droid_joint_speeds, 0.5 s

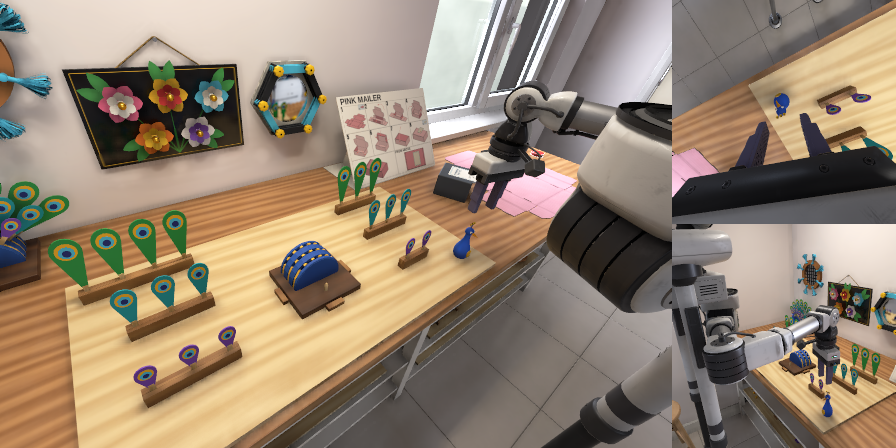R joints 112 93 -86 129 -85 91 -150, 491 -275 175, 0 0 -100, 23 97 0, 44. Torso joints 627. Base. Camera 235 367 527, 61 -52 -59, -60 -80 8

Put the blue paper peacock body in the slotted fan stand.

[-0.02, -0.07, -0.15, -0.07, -0.15, -0.08, 0.01, 0.60, 0.000, 0.000, 0.000, 0.000]
